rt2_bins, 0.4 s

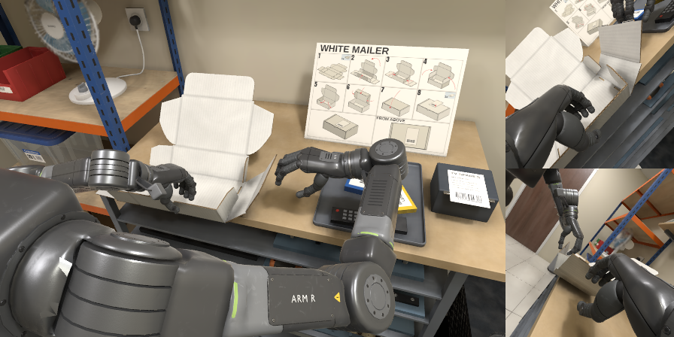R 471 -266 947, -2 59 -81, -3 81 59, 43, tips 15 18 124, 21 76 126, 4 76 125, -13 77 122, -28 78 110. L 384 -18 914, 12 -4 -99, -95 27 -12, 31, tips 15 -24 124, 21 -70 125, 4 -70 125, -12 -71 122, -28 -73 109. Base. Camera -97 -415 1470, 72 31 -62, 34 -94 -7

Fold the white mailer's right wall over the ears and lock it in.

0 128 128 128 128 128 128 140 128 128 128 128 128 128 128 128 128 128 128 128 128 128 128 129 138 128 129 135 133 129 128 133 128 128 123 128 128 123 128 128 123 128 128 123 128 128 128 128
